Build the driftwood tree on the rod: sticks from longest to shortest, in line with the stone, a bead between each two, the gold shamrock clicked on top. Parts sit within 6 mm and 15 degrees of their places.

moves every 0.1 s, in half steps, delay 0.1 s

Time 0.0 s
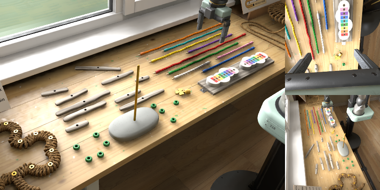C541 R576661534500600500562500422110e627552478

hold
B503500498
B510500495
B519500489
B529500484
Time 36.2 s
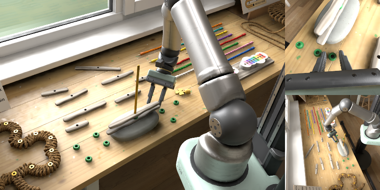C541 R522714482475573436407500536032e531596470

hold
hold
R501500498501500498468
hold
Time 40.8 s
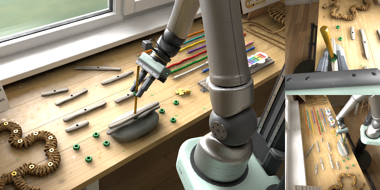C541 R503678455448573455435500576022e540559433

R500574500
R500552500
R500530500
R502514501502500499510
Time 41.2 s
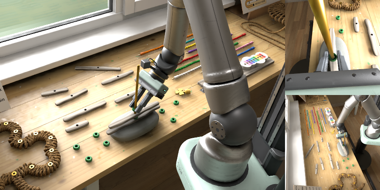C541 R503695455448573455435500576022e533569445

R502504501
R500500500500500500500
hold
R500500500
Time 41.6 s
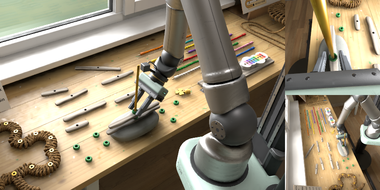C541 R503697455448573456435500576032e532570446

hold
hold
R512486509500500500505
R522472520
R528474534500504500500
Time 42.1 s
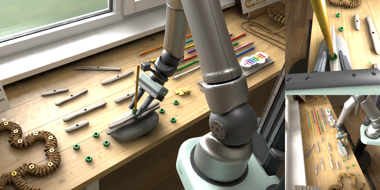C541 R504696456448573456435500576037e533569446

R525486546500508500500
R507492566500512500500
R485496581500516500500
R465502592500518500500
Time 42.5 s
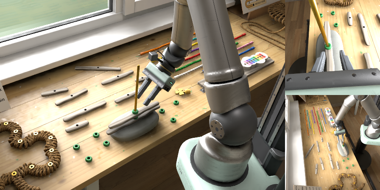C541 R509691466446573459440500580037e536569447

R456506598499520502500
R449510600500522500500
R445514599500522500500
R440516596502522501500
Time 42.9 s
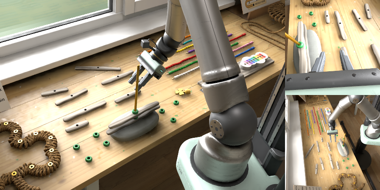C541 R500692487440573467452501588037e533576454

R440516596502524501500
R440516596502524501500
R438520595500524500500
R438520593500524500500
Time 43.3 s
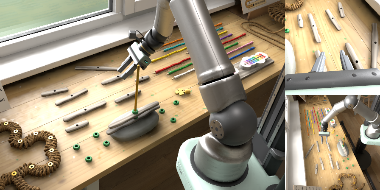C541 R487696509436573478467500595037e528586461

R438520593502524501500
R441520590502522501500
R447518583502520501500
R455516569502518501500
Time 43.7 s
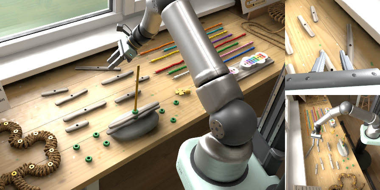C541 R474700529433573488484501599037e523599468

R465512555502514501500
R479508532502508501500
hold
hold
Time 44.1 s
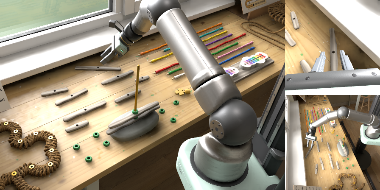C541 R467703541432574495493501600037e521608471

hold
R488522499
R476544498
R474550497
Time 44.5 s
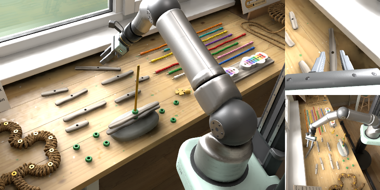C541 R466705541432573496493500600037e520609471

R480538499
R486524498
R492514500
R498506499
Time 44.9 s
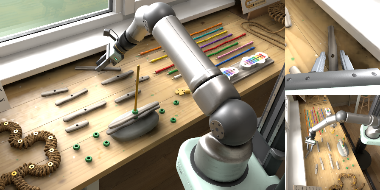C541 R461713540432573495493500600037e518616473

hold
R500500500
R500500500500500500463
hold
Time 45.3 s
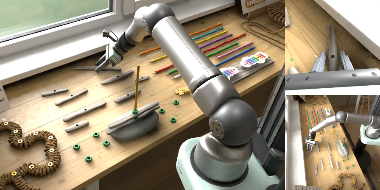C541 R460714540432573496493500600037e518617473

hold
hold
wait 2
R510482501
R521460497
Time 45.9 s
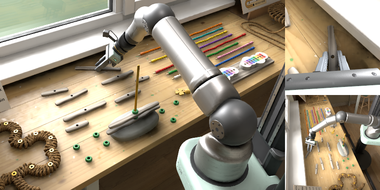C541 R461713540432573495493500600024e518615473

R533438478500496500500
R537432454500492500500
R538426435500488500500
R538426427498484499500
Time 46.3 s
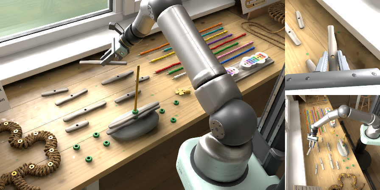C541 R468701534432573494490499600024e521603469

R539428421498480499500
R538430419498478499500
R536430418498478499500
R536432417498476499500
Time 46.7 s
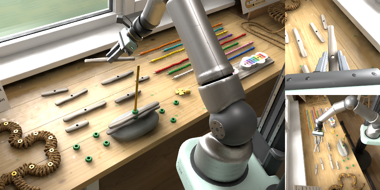C541 R476685517434573484476500597024e526585459

R536432417500474500500
R536432417500474500500
R537432415498474499500
R537432415498474499500
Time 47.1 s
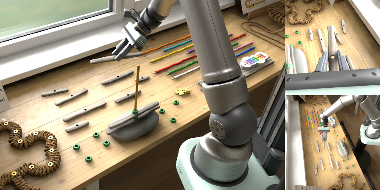C541 R485668496438573471457499590024e534568444

R537432415498476499500
R536432417498478499500
R536432417498478499500
R536434418498480499500
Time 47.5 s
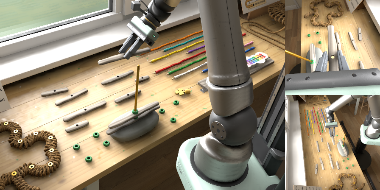C541 R492655480443573462444500583024e540559433

R532440426500484500500
R526450439501488498500
R516470463499492498500
hold
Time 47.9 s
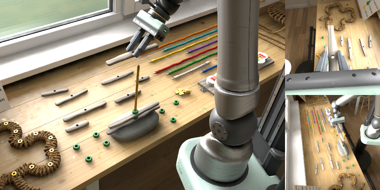C541 R499643465448573457436500577024e550552418

hold
hold
hold
R508500477
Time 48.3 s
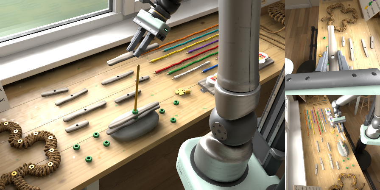C541 R499643465448573456435501576024e550551417

R518502455
R520502454
R515504467
R509506482
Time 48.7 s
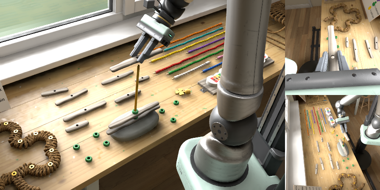C541 R502643457448573456436500577024e555550411

R504508493
R500510500
R500514500
R500524500
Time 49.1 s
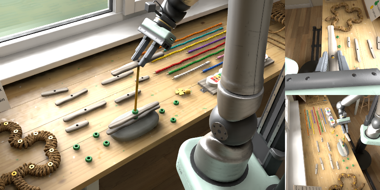C541 R503645455448573456435500576024e556549410

R500538500
R500554500
R500566500
R500578500
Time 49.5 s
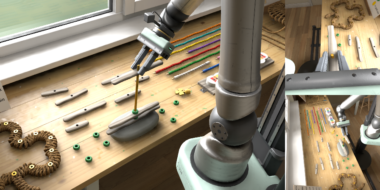C541 R503655455448573456435500576024e552551415

R500586500
R500590500
R500590500
R500588500
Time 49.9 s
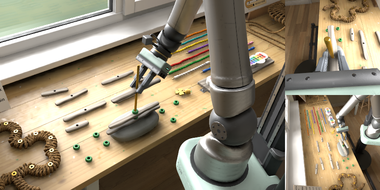C541 R503676455448573456435501576024e540558431

R502584501
R502570501
R500550500
R500528500
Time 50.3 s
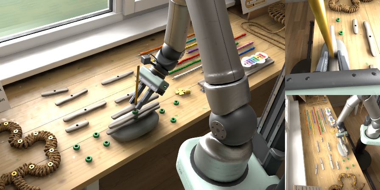C541 R503691455448573456435501576024e534565441

R500514500502500501513
hold
R500500500500500500500
hold
hold
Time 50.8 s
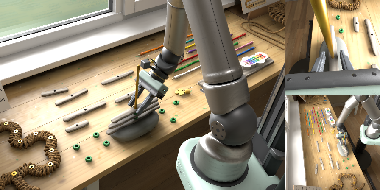C541 R503694455448573456435500576037e533568444

hold
R512486509
R524472521
R539466533
R549468542500500500495
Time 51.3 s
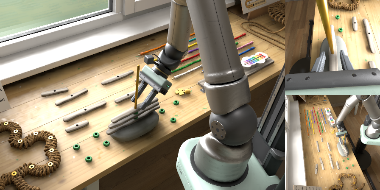C541 R508689459448573456435500576037e536566442

R559476551
R562488554
R562508554498502499500
R561528551
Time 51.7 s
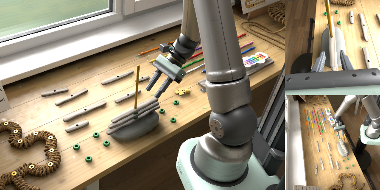C541 R520685469448573456436500577037e540566445

R555550543500502500500
R547564535
R537566526500502500500
R530558520
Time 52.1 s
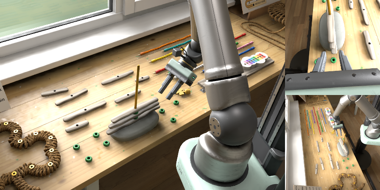C541 R532699478447573456437500578032e542579461

R516534510
R505510503
R500500500
hold
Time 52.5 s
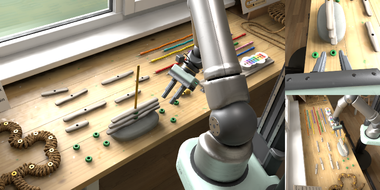C541 R534703480447573457437500578032e543582465

R499504498
R490524491
R481542487500502500500
R481546485
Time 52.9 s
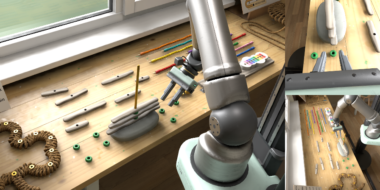C541 R532708478447573457438500578032e542585467

R485538488
R489524493
R493514494
hold
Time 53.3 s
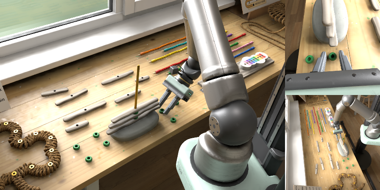C541 R530714476447573457438500578032e541589469

hold
R500500500500500500468
hold
hold
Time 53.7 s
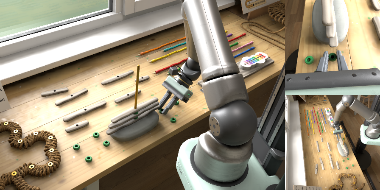C541 R529714476447573457438500578021e541589469

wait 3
R509482506
R517460515
R518442517
R513432514500498500500
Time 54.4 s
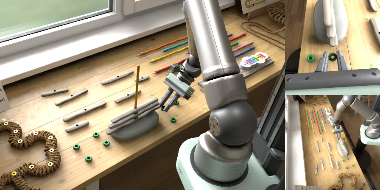C541 R531710477447573457438500578021e542586467

R498418501
R484408490
R473404478
R466402472500498500500
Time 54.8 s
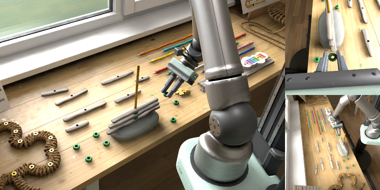C541 R531690478447573457437500578021e543570452

R461404467
R458404464
R458406464498498501500
R456408464
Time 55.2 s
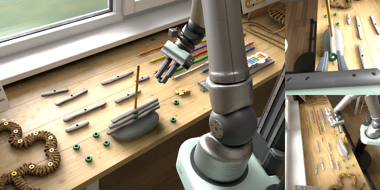C541 R522668470448574457437500577021e546557432

R456410464
R456412464500498500500
R461424467
R470440473
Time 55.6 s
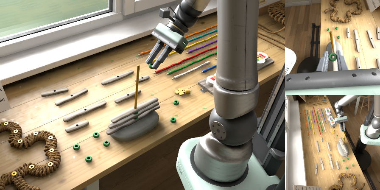C541 R512649462448574456436500577021e553550415

R483466487
R495490497
hold
R500500500
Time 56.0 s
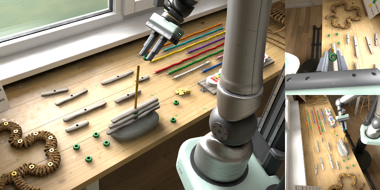C541 R509643460448573456436500576021e555550412

R498500499
R486502490
R475502479
R473502476
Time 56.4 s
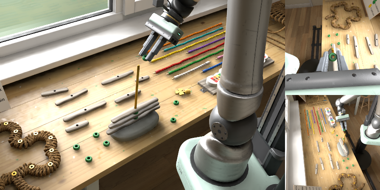C541 R507643458448573456436500576021e556549411

R480504482
R488506491
R495508497
R500512500
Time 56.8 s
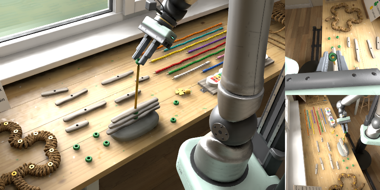C541 R503644455448573456436500576021e555549410

R500516500
R500528500
R500542500
R500562500
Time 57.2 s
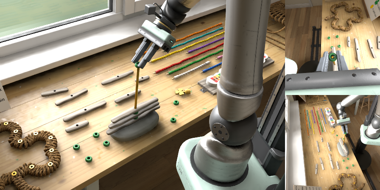C541 R503648455448573456435500576021e554550412

R500580500
R500594500
R500604500e452534572
R500606500
